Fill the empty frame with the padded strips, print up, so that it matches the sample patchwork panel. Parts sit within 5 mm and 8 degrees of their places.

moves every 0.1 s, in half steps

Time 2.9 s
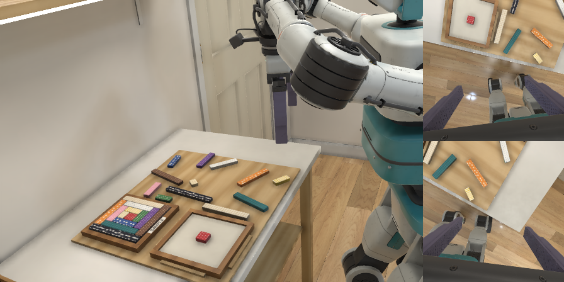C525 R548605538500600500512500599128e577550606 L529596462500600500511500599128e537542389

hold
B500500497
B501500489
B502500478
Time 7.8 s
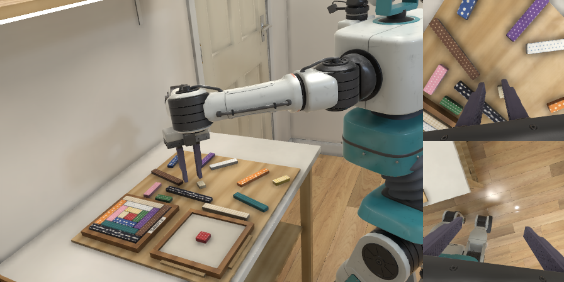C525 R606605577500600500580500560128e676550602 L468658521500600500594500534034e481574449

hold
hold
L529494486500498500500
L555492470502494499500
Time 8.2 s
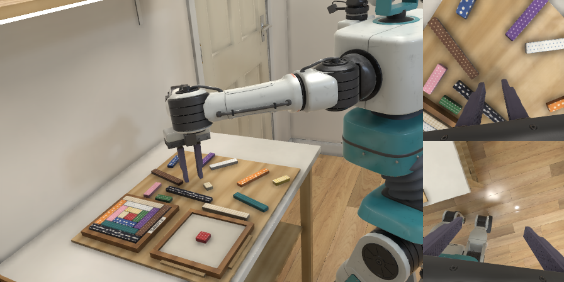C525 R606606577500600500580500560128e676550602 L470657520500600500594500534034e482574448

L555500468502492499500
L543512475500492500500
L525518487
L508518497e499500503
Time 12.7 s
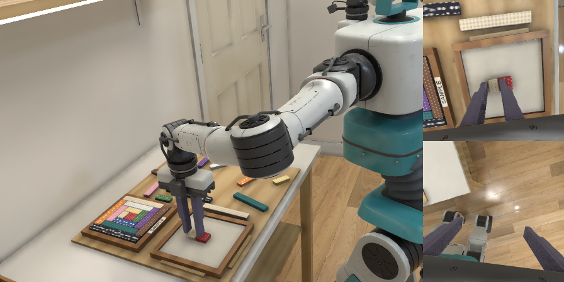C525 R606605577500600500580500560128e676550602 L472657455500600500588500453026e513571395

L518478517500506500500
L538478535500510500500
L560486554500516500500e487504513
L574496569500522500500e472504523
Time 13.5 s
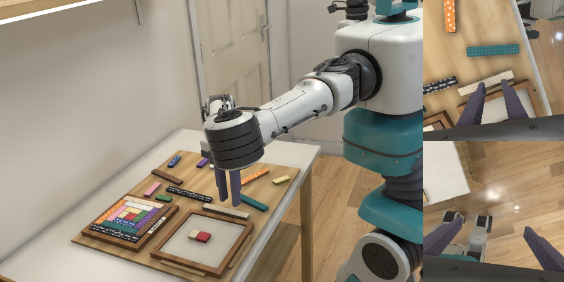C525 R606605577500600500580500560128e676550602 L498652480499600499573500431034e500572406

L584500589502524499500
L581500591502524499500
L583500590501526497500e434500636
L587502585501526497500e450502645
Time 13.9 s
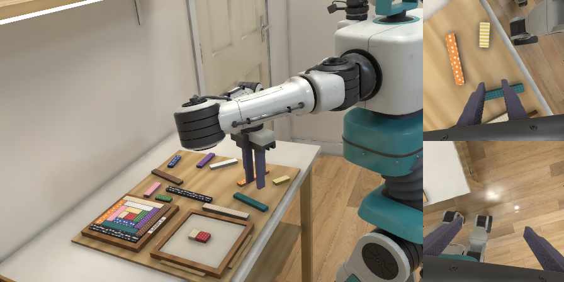C525 R606605577500600500580500560128e676550602 L514653496499600500561500420034e485573432

L584512573502522499500e468508641
L578524557502520499500
L556524540502516499500
L534518528502512499500
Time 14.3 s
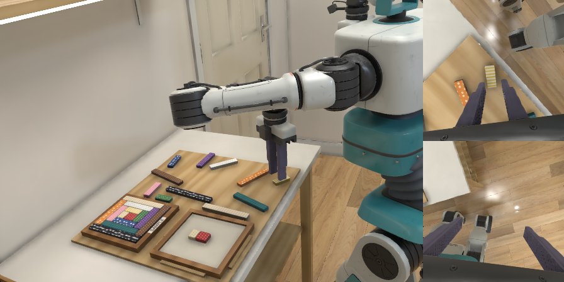C525 R606605577500600500580500560128e676550602 L533656511499600500546500411034e481576459

L517508515
hold
hold
hold
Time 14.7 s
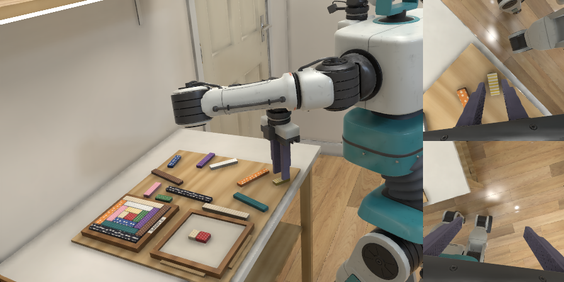C525 R606605577500600500580500560128e676550602 L535657513500600500543500410034e481577462

L499510498
L499520498
L499518498
L498512501
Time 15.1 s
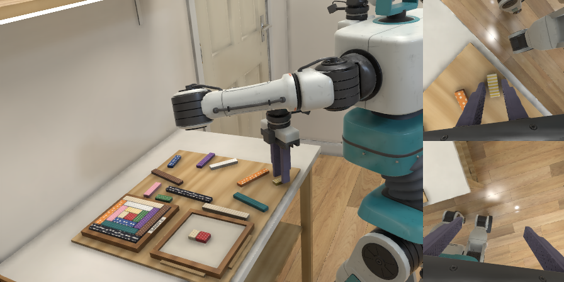C525 R606605577500600500580500560128e676550602 L535660513500600500543500410034e481578462

L500506500
hold
hold
L500500500500500500482
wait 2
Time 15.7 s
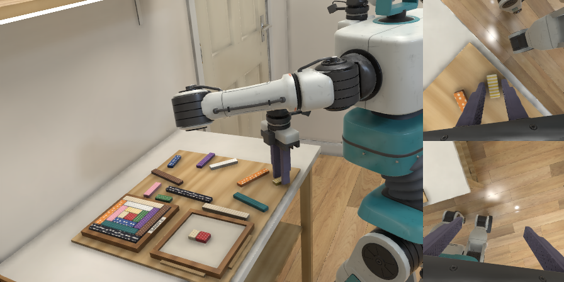C525 R606605577500600500580500560128e676550602 L535661513500600500543500410034e481578462

hold
hold
hold
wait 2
L500482500
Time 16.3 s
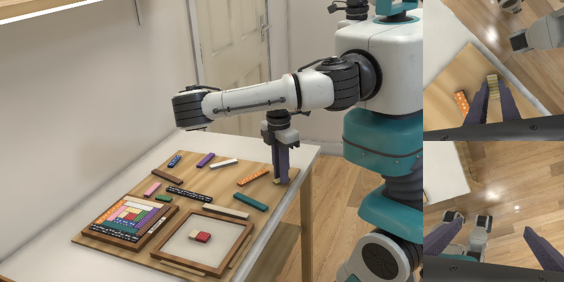C525 R606605577500600500580500560128e676550602 L535661513500600500543500410021e481578462

L499462498500498500500
L487456487500486500500
L472460475500470500500
L455476467499452498500
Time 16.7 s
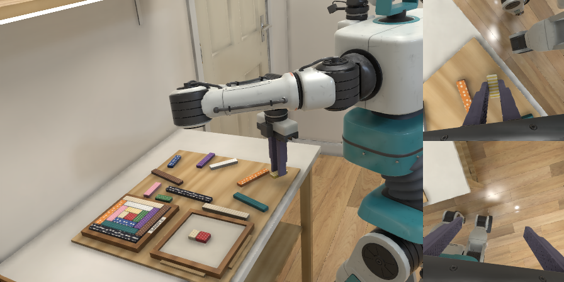C525 R606605577500600500580500560128e676550602 L532653510500600501553501415021e481575455

L442492461499440498500
L434500452498434501500
L434500444498434501500
L437500438498434501500
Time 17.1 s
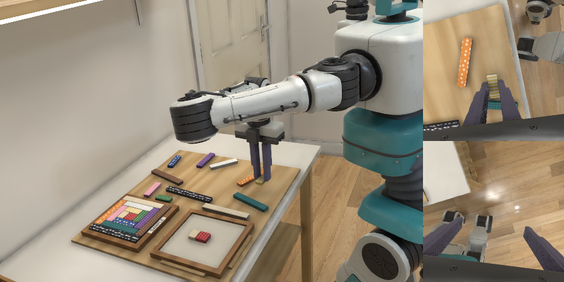C525 R606605577500600500580500560128e676550602 L518652501501600500586500449021e485573434

L442500435500434500500
L446500433500434500500
L448500433498434501500
L446500437498434501500
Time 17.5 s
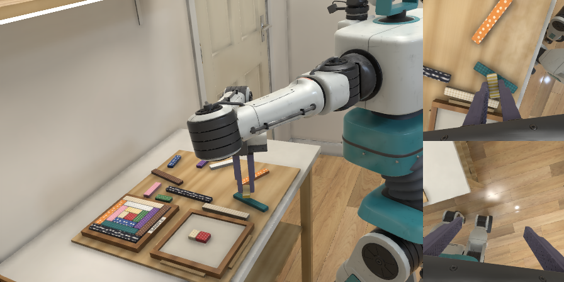C525 R606605577500600500580500560128e676550602 L506652486501600501600499497021e496572412

L441502440498434501500
Re500498500 L438502440498434501500e550502447
L438500440500434500500
L439500441500434500500
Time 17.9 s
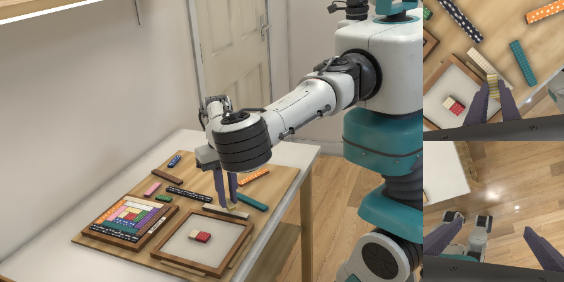C525 R606605577500600500580500560128e676550602 L493652473501600501589499546021e507572400

L440502443498434501500
L445506447498438501500
L452512454498444501500
L465514467500458500500
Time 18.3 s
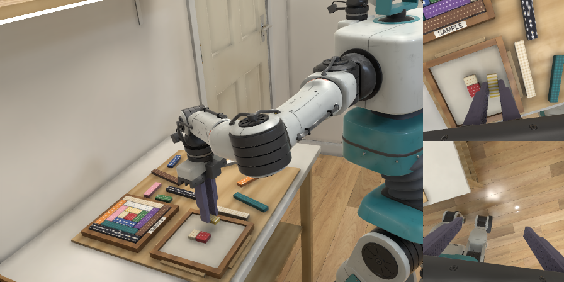C525 R606605577500600500580500560128e676550602 L481653462500600500558499581021e513571395

L477512479500472500500e506504494
L488506489e503506498
Le500502500
hold
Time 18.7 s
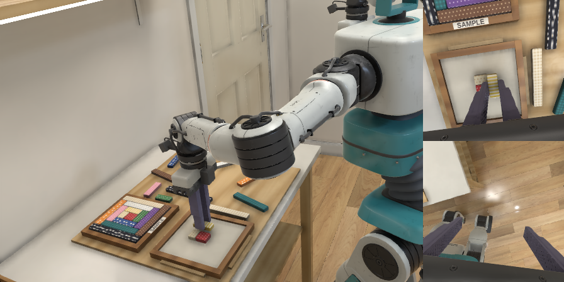C525 R606605577500600500580500560128e676550602 L478655459500600501548499588021e513571394

L501500502500500500500
hold
hold
L500508500
L502514499
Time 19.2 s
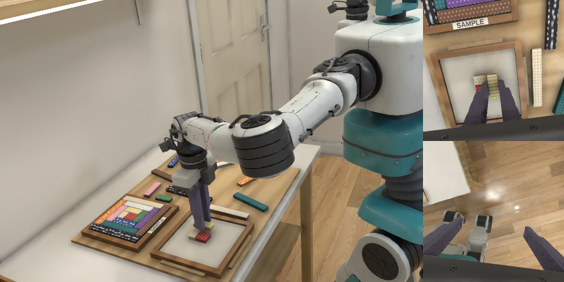C525 R606605577500600500580500560128e676550602 L478655459500600500548499588021e513571395

L500514500
L500510500498500501510
L500506500498498501505
hold
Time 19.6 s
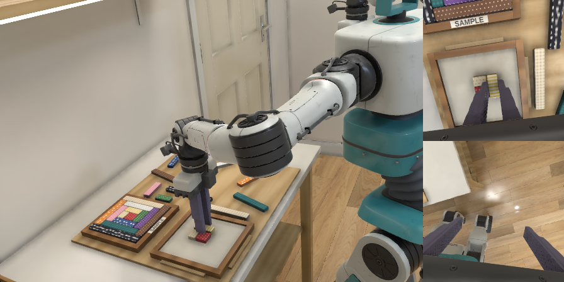C525 R606605577500600500580500560128e676550602 L478658459500600500548500588021e512571395

hold
hold
hold
hold
hold
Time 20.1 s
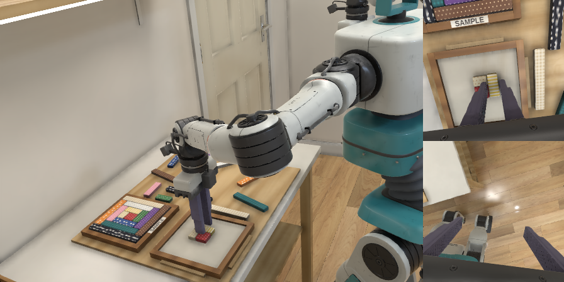C525 R606605577500600500580500560128e676550602 L478658459500600500547500588026e512571395

L500490500
L498482504
L487478517
L472478539
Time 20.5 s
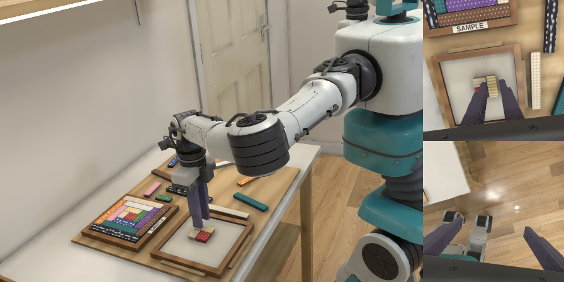C525 R606605576500600500580500560128e676550602 L476654462500600500547500588026e511571396

L457486560
L445496575
L439500583500498500500
L437500587
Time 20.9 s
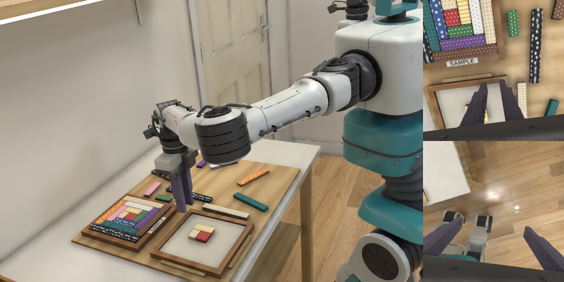C525 R606605577500600500580500560128e676550602 L466653476500600500546500589026e498572409

L436500590
L438502589e448498590
L442514581501498502500e457496586
L448524568e468500577
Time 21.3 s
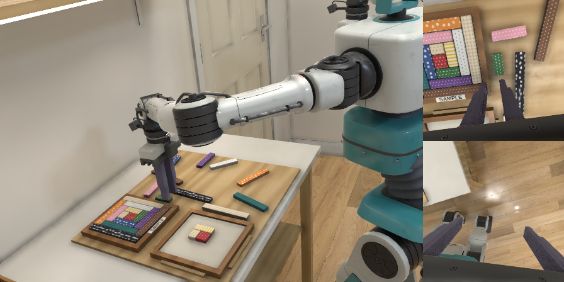C525 R606605577500600500580500560128e676550602 L453654495501600500546500589026e486572430

L462524548
L475516532
L488508515
L496502505
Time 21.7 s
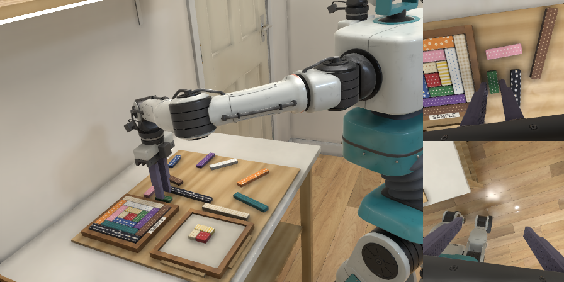C525 R606605577500600500580500560128e676550602 L447658503500600500545500589026e483573439

hold
hold
L497504499
L494506502
L497512502
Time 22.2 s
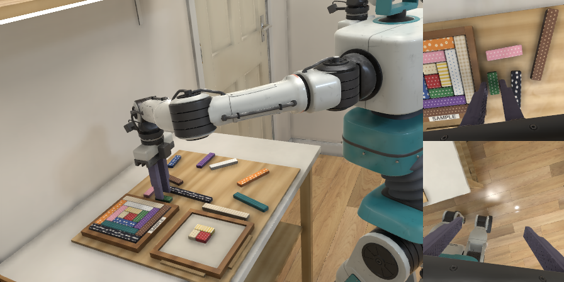C525 R606605577500600500580500560128e676550602 L447658503500600500545500589026e483573440

L500514500
L500514500
L500510500
hold
